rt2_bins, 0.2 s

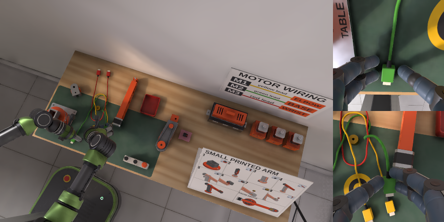R 505 -108 102, 48 13 -87, 37 -93 7, 10, tips 0 -14 145, 12 10 147, -12 15 147. L 400 26 17, -4 0 -100, 6 -100 0, 25, tips 0 22 145, 12 -21 147, -12 -20 147. Base. Camera 396 -486 1285, 25 13 -96, 46 -89 -1

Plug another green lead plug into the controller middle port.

0 128 128 128 128 128 128 255 128 128 128 128 128 128 128 128 128 128 128 128 128 128 128 208 128 126 128 128 130 127 128 130 127 128 128 128
